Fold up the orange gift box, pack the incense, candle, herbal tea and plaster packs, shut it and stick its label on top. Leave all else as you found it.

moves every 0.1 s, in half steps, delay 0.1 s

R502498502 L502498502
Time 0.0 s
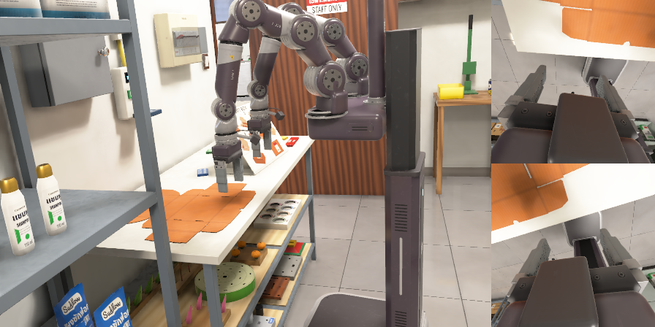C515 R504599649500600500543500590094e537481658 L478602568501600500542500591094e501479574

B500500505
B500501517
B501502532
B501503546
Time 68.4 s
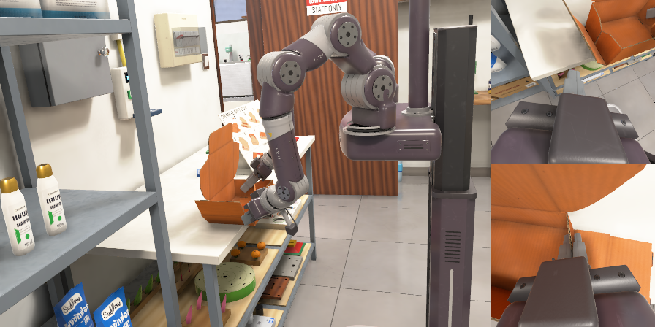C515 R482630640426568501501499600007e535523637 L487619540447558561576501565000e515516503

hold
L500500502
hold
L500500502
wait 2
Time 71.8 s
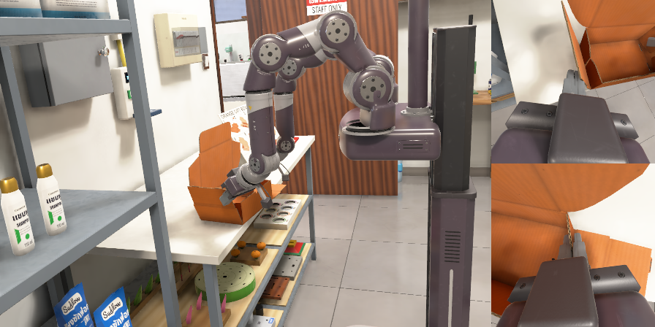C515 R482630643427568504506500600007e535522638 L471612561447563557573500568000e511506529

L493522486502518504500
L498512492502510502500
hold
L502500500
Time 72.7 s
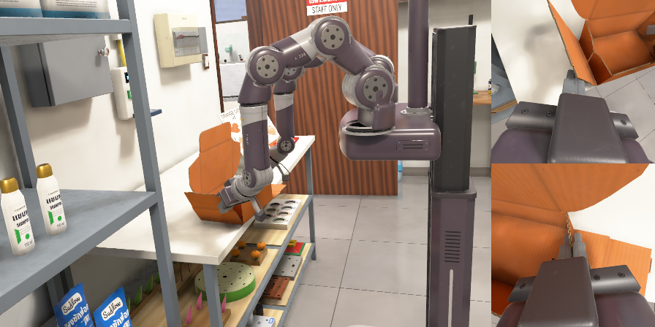C515 R482630643427568504506500600007e535523638 L470616559452560564580500560000e508513522

R496504500500498510500
R496506500501498512500
R494506500501498512500
hold
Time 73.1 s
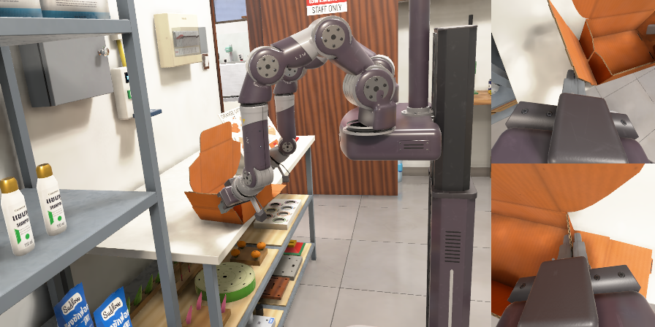C515 R482630643424565504506501600007e536524638 L470616559452560564580500560000e508513522

hold
R494506500500498510508
R494506500501498512500
R494506500503498514500
hold
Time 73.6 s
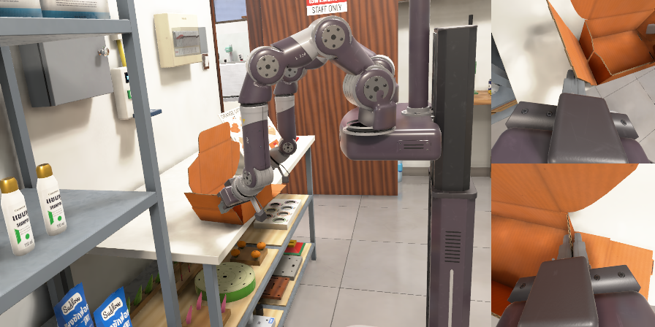C515 R481629643423563504506502600008e536525638 L470616559452560564580500560000e508513522

R496508502502498510500
R496508502503498512500
R496508502
hold
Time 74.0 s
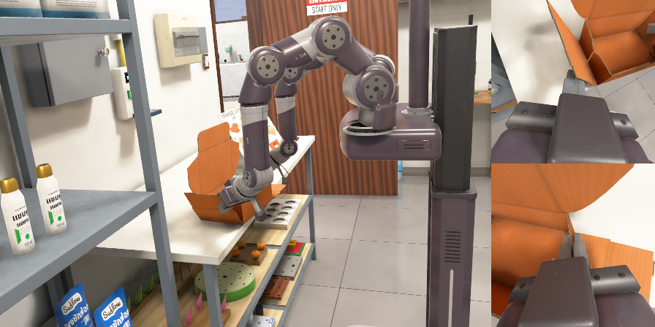C515 R481629643421561504506502600008e536525639 L470616559452560564580500560000e508513522

hold
R496508502
R496508502504498510500
R496506502505498512500
R496506502503498512500
R496508502503498512500
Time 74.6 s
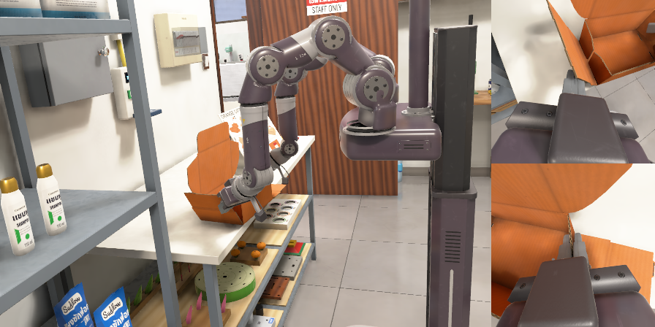C515 R481629643420560504506502600008e536526639 L470616559452560564580500560000e508513522

R496508502505498512508
hold
hold
hold
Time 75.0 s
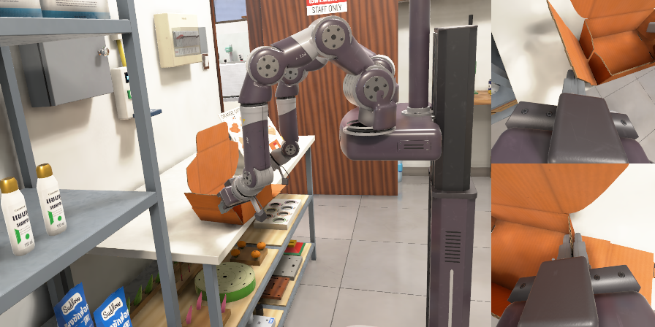C515 R481628643418558504506502600008e536527639 L470616559452560564580500560000e508513522

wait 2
R496510502 L505488514498498500500
R496510502504498510500 L509476524498494498500
R496508502505498512500 L511472526498494498500
L511474526496494498500
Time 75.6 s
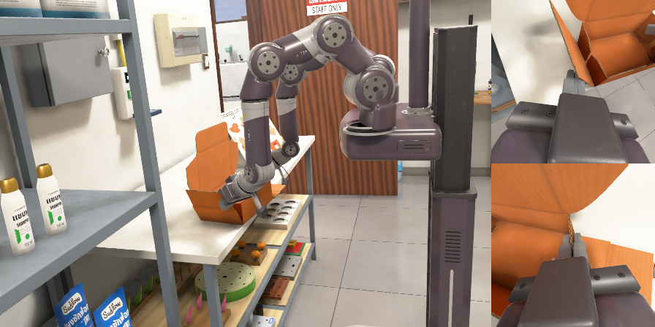C515 R481628643418557504506502600008e536527639 L471614561451561562579501562000e509510525

R496510502504498510500 L507476528496492498500
L503476530498492496500
L497480532498492496500
L493482532496490496500
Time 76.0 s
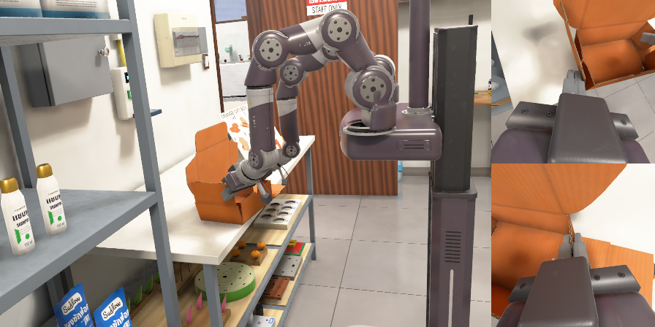C515 R481628643417555504506502600008e536527639 L473609566449564557575501566000e513504532

L489484530496488496500
L485488531496488496500
L477490533496486496500
L472490537494484494500
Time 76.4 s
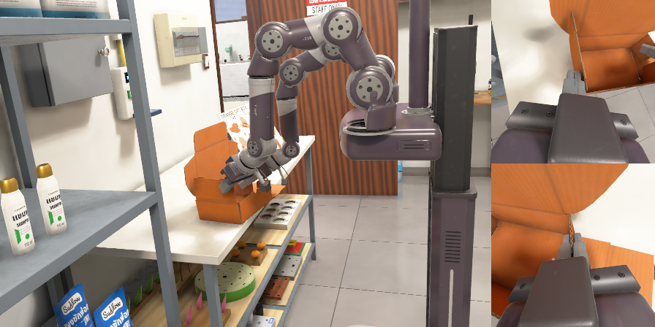C515 R480627644417555504507502600008e536527639 L470606573446567551569501572000e516499540

L470490537494484492500
L473492533496486494500
L483494521498492496500
hold
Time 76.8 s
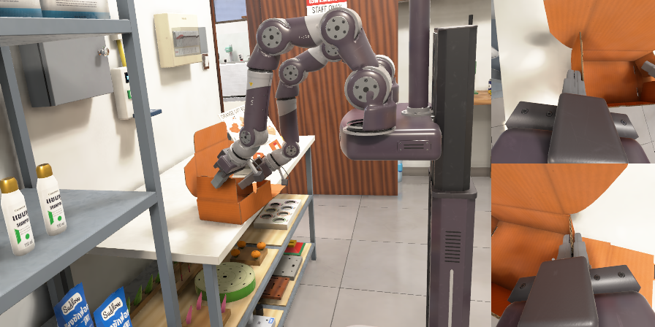C515 R480627644417555504507502600008e536527639 L464604580444571542560501580000e517497548

hold
hold
R500512498504498506490 L505500522496488496500
L510504542494476492510
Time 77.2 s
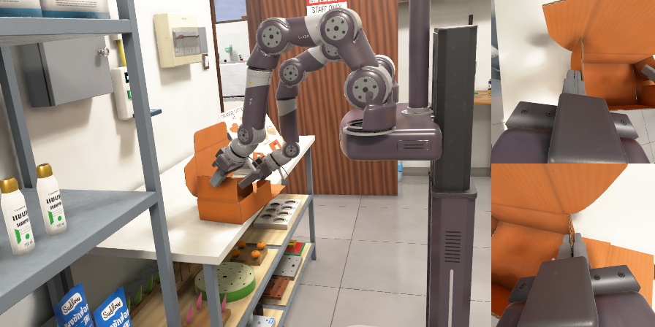C515 R480627644417555504507502600008e536527639 L464604581444573540558501581000e518497548

L510514542491478488500
L503526532491486486540
R500512498 L497536520495492488540
L493540512498498492533
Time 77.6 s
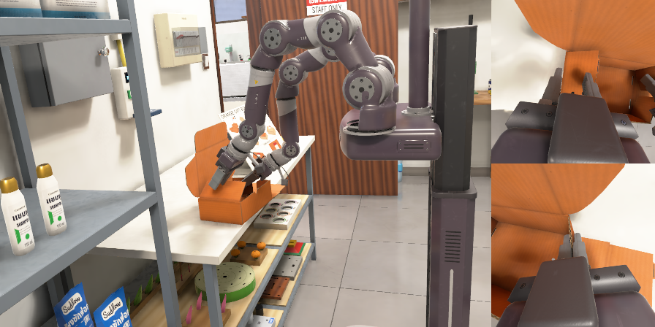C515 R480627644417555505507502600007e536527639 L464608589446579527546501589049e520498558

L490542506498500494500
L488540505498500496506
L490534504496500500500
L492530504496500502495
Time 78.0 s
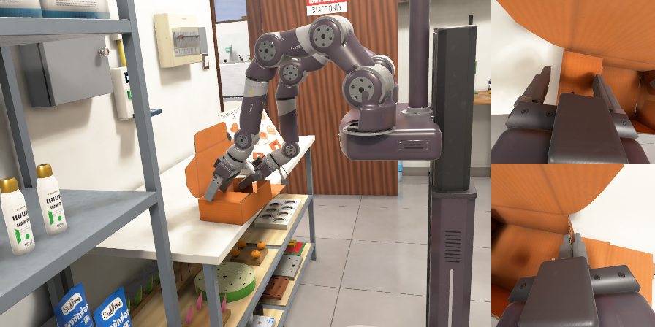C515 R480627644417555505507502600007e536527639 L462617590449582526546501589078e516505560

L494526504
L496526502498500502492
L500524502496500502500
L502522500496500502493
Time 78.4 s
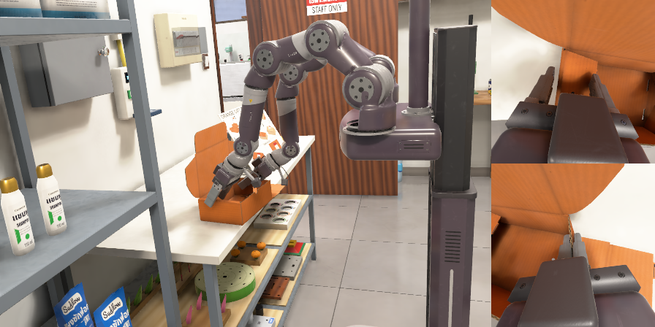C515 R480627644417555505507502600007e536527639 L461621591448582525546502589065e515511562

L500522498
L498522494496500502494
L498520492
L498522492496500502490
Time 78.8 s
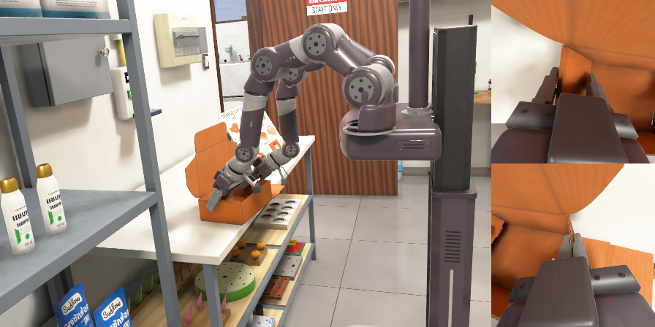C515 R480627643417555505507502600007e536527639 L461626591447582523546505589053e514515563

L496518490490500504500
L496520490484500507460
L494510490488500507460
L504510496492502502490
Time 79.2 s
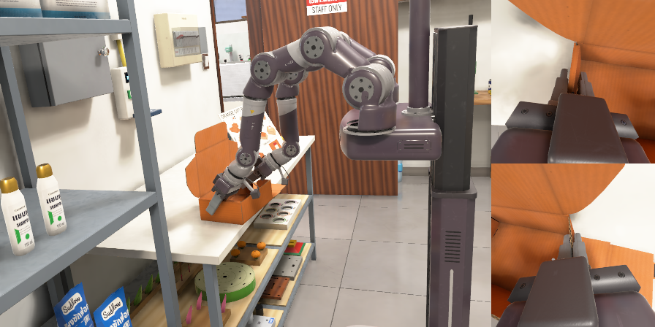C515 R481627644417556505507502600007e536527639 L459629587444581517545513588016e512518564

R496512492504496508500 L504510498494500500492
L504510500496500500492
L504510502502500496492
L506510502508500494500
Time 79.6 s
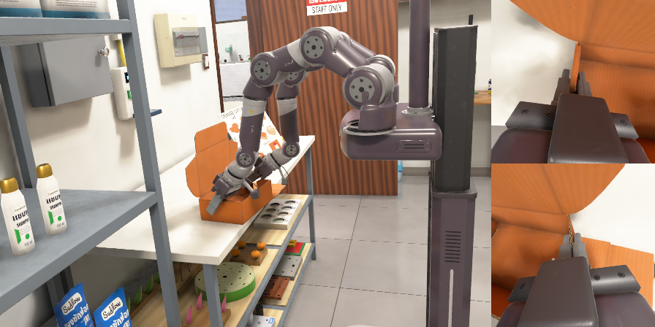C515 R481627645417556505507502600007e536527639 L459629587444581519546511588015e512518563

L506510504510500494500
L506510502510502494500
L506510502504502496500
hold
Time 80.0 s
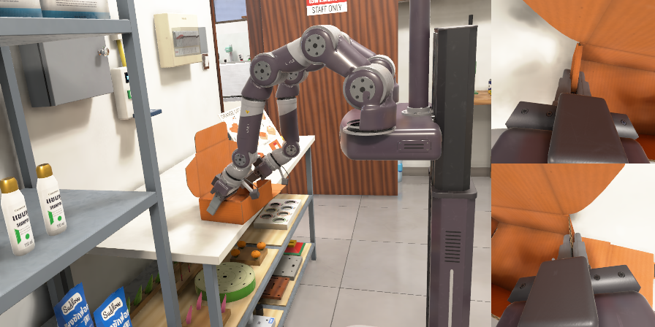C515 R481627645417556505507502600007e536527639 L459629588448581526546501589013e512518560

hold
R496508492504496508512 L504514500500502498507
R496504492504496508536 L504518502
R498500494 L504522502
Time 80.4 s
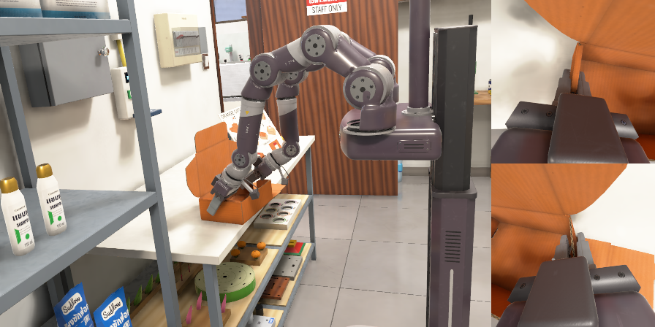C515 R480627644417555504507502600032e536527639 L459630588448581526545501589014e512518560

R500498496 L502522502498502498507
L502520502
L502518502
L502516502
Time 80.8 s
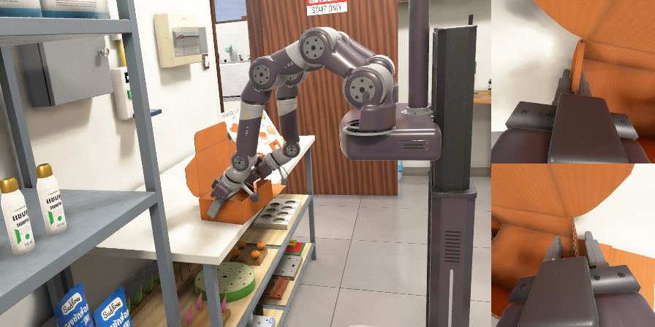C515 R480626644415553504506501600043e536527639 L459632588449582526545501589014e511520560

hold
hold
L502516502
L502520502
hold
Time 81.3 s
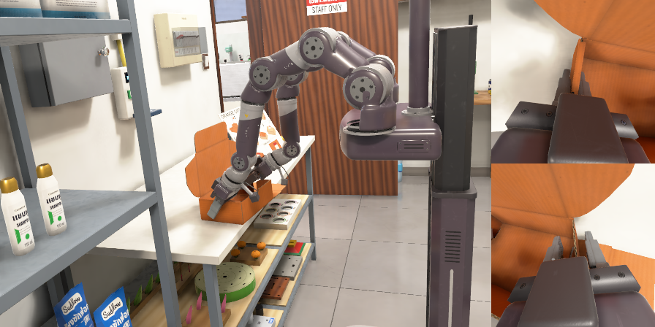C515 R480626644415553505506501600043e536527639 L459632588449583525546501589014e511521560

hold
hold
hold
L500522502
L500526502
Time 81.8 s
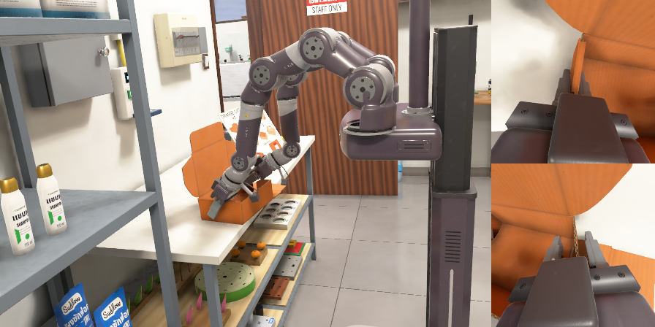C515 R480626644415553505506501600043e536527639 L459633588450583525546501589013e511521560

hold
hold
hold
L500528502
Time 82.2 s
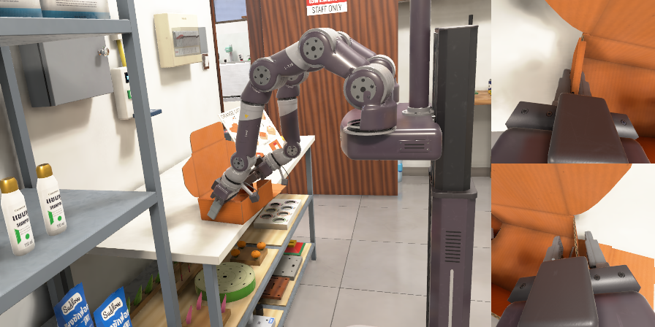C515 R480626644415552505506500600043e536527639 L459633588450583525546501589014e511521560

L500530502
hold
hold
hold
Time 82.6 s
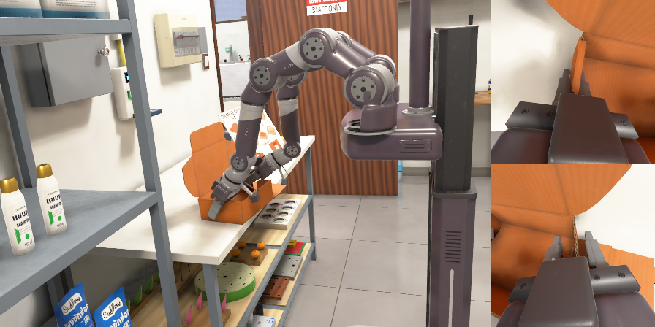C515 R480626644415552505506500600043e536528639 L459633588451583525546501589014e511522560

L502522506502500506526
L504516510
L505510512
L507504514
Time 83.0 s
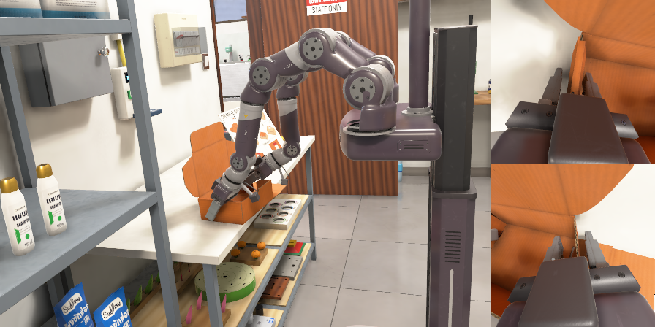C515 R480626643415553504505500600043e536527639 L460633588451584525546500589040e511521561

L507500516
L507496514
L504496508
hold
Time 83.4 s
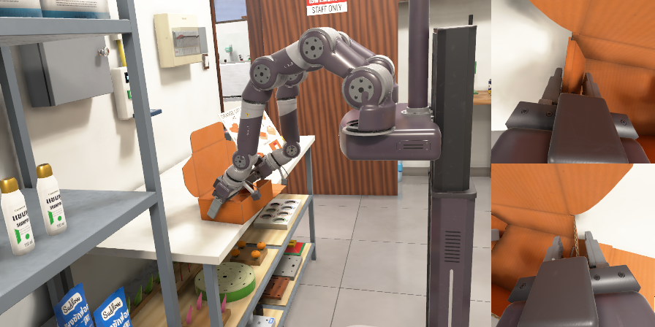C515 R480626644415553505506501600043e537527639 L461632591450583526546500589040e512520562

hold
L502500502
L502504502
L502508502
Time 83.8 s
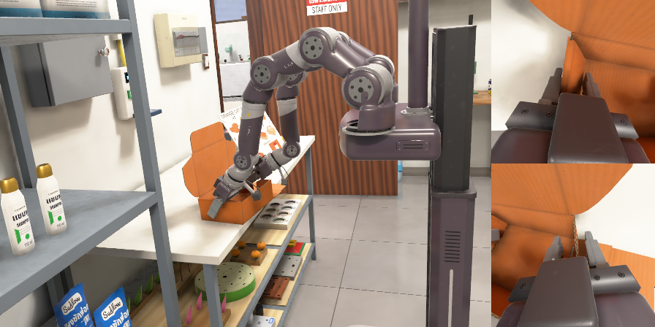C515 R480626644415553504506501600043e537527639 L461632591449582526546501589040e512520562

L502512502500500500497
L502516500500500500496
L502518502500500502510
L502522502
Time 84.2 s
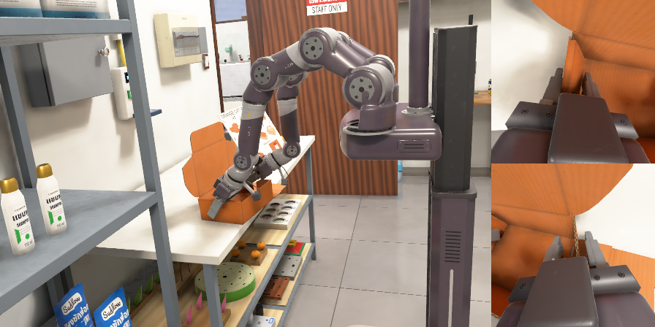C515 R480626644415553505506501600043e536527639 L461633591449583525545501589038e512521563

hold
L502518502502500502490
hold
hold
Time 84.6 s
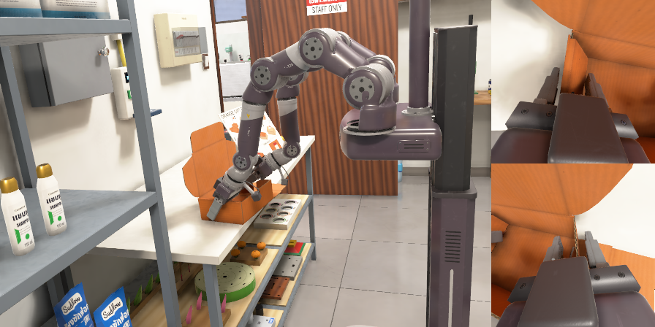C515 R480626644415553505506501600043e536527639 L461633591450583525546501589049e512521563

hold
hold
hold
hold
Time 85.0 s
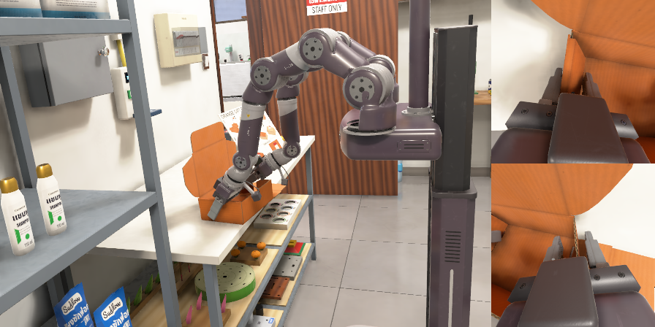C515 R480626644415553505506501600043e536527639 L461633591451583525546501589039e512521563

hold
hold
hold
hold
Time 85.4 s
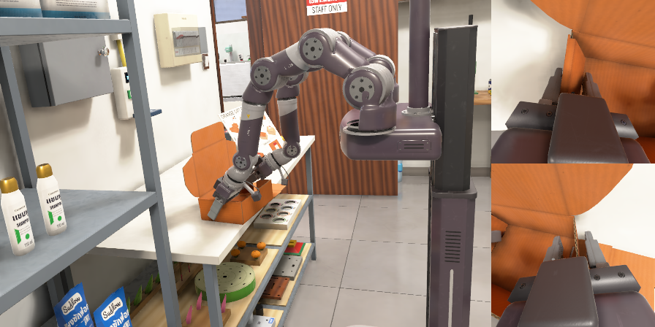C515 R480626644415553505506501600043e536527639 L461633591450583524546501589039e512521563

hold
hold
hold
hold
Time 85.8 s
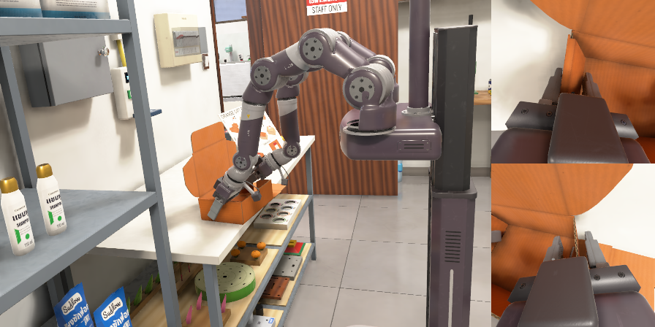C515 R480626644415553505506501600043e536527639 L461633591450583524546501589039e512521563

hold
hold
hold
hold
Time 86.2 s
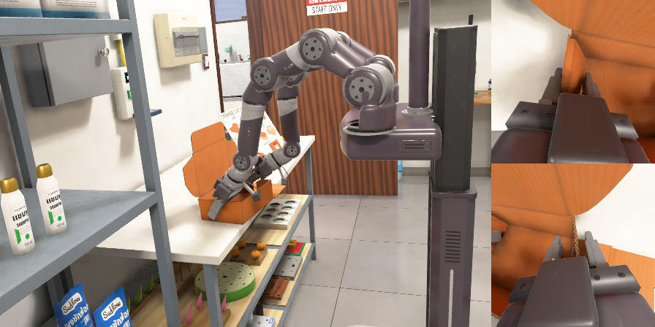C515 R480626644415553505506501600043e536527639 L461633591450583524546501589039e512521563

L500514502502500506504
L498510500498500508500
L498504496494500508500
L496496496492500510500
L496490494492500510500
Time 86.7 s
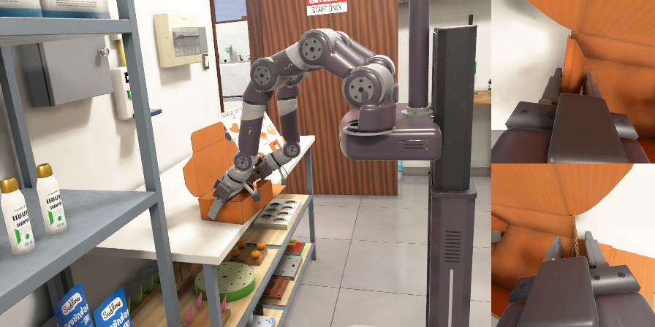C515 R480626644415553505506501600043e536527639 L461633590449583522546505589040e512521564

L496486494492500510500
L496484494490500508460
L496488492494498506460
L496494490498498502470
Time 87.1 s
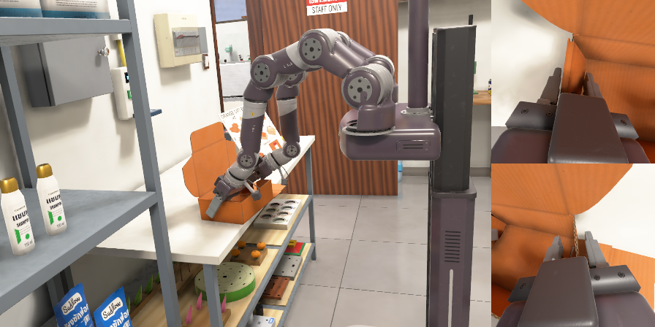C515 R480626644415553505506501600043e537527639 L460631589445582516546514588030e513519566

L495500488
hold
L498502496502500502500
L498502498508500498500
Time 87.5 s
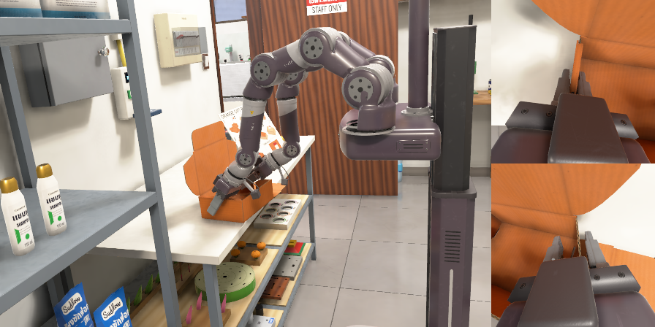C515 R480626644415553505506501600043e537527639 L459630588445582518546512588016e513518564

L500500498512500495500
L500500496512500495500
L500500496
L500498498502500500500
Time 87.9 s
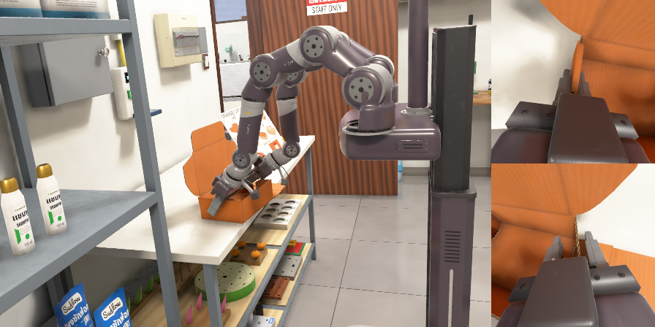C515 R480626644415553505506501600043e536527639 L459631588448582525546502589013e512519561

hold
L502498500
L502498500502500500507
L502504500
L502508500
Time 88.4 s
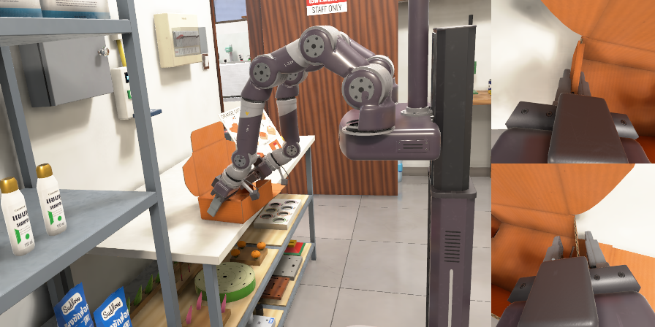C515 R480626644415553505506501600043e536527639 L459631588449582525545501589013e512519560

L502510502
L502512502
R502504498 L502518502
L502522502
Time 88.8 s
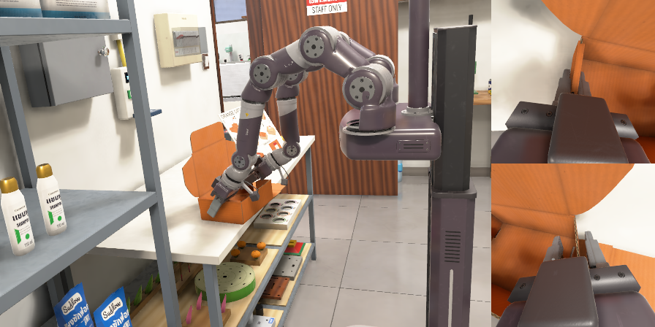C515 R480626644415553505506501600043e536527639 L459631588448582526545500589013e512520560

L502518502498502500507
hold
hold
hold
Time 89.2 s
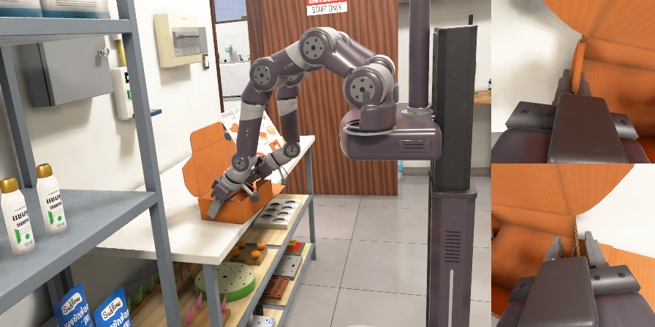C515 R480626644415553505506501600043e536527639 L459632588449582525545501589014e511521561

L502514502500500500500
hold
hold
L502518502
L502520502
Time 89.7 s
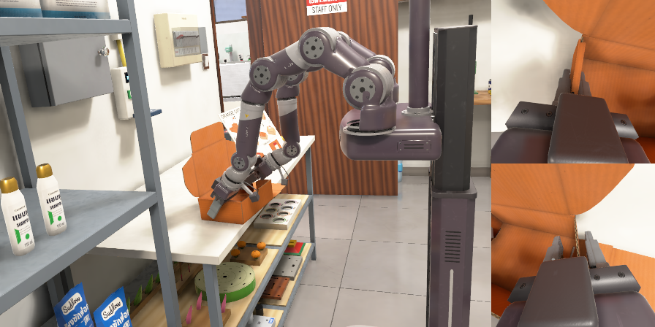C515 R480626644415553505506501600043e536527639 L459632588449582525545500589014e511521561

L502520502
hold
hold
L502524502
L502526502
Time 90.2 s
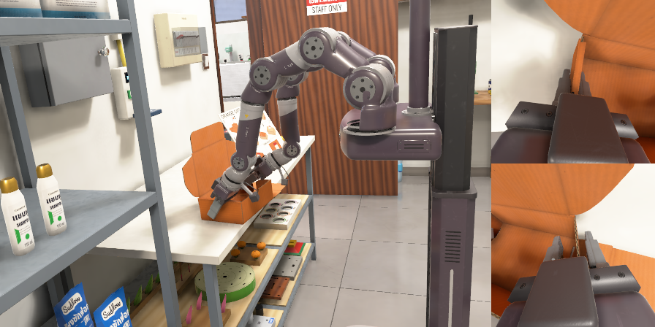C515 R480626644415553505506501600043e536527639 L459633588450583525545500589014e511521561

L500526502
hold
hold
L500528502
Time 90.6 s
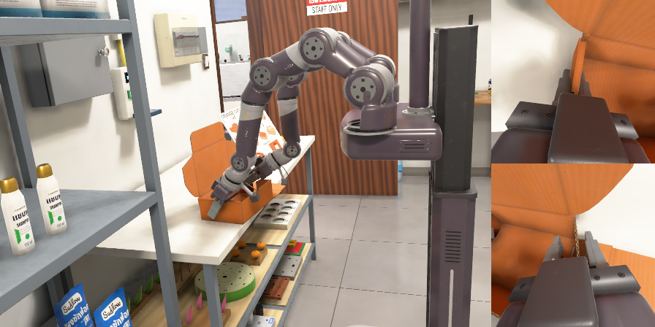C515 R480626644415553505506501600043e536527639 L459633588450583525545500589014e511522561

L500530502
L500530502
hold
hold
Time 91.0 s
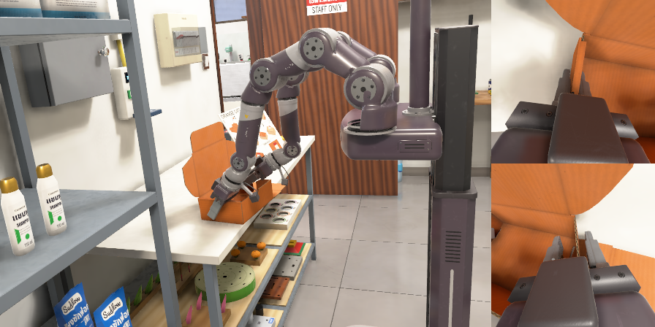C515 R480626644415552505506500600043e536527639 L459633588450583525545500589014e511522561

R500506498500500500497 L500526502
R500508498 L500522502
R500512498500500500497 L500520502500500506507
L500516502
